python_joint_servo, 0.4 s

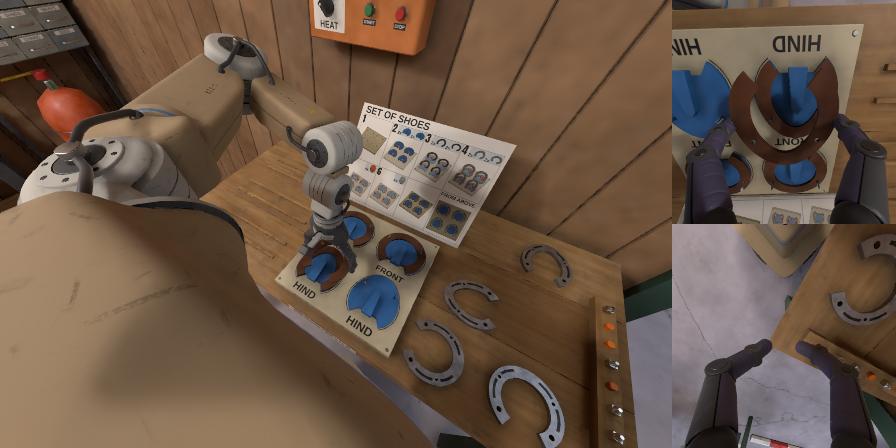R joints 101 50 -117 123 -70 -5 118, 310 -313 97, 0 0 -100, 73 68 0, 27, tips 0 -22 146, 0 21 146. L joints 94 52 -114 133 -73 -13 96, 262 311 80, 0 1 -100, -29 96 1, 112, tips 0 65 147, 0 -63 147. Torso joints 535. Base. Head 49 51. Camera 69 58 599, 41 48 -78, 76 -65 0
right.servo_j([1.758, 0.864, -2.034, 2.153, -1.229, -0.090, 2.067])
right.gripper.move(0.027)
right.move_thumb(0.000, -0.022, 0.146)
right.move_index(0.000, 0.021, 0.146)
left.servo_j([1.637, 0.907, -1.982, 2.325, -1.282, -0.232, 1.675])
left.gripper.move(0.112)
left.move_thumb(0.000, 0.065, 0.147)
left.move_index(0.000, -0.063, 0.147)
torso.move(0.535)
base.move(0.000, 0.000, 0.000)
head.move(0.863, 0.887)

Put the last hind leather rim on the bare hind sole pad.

right.servo_j([1.762, 0.867, -2.032, 2.157, -1.232, -0.086, 2.069])
left.servo_j([1.648, 0.500, -1.967, 2.205, -1.245, -0.170, 1.953])
left.gripper.move(0.097)
left.move_thumb(0.000, 0.040, 0.149)
left.move_index(0.000, -0.026, 0.148)
torso.move(0.534)
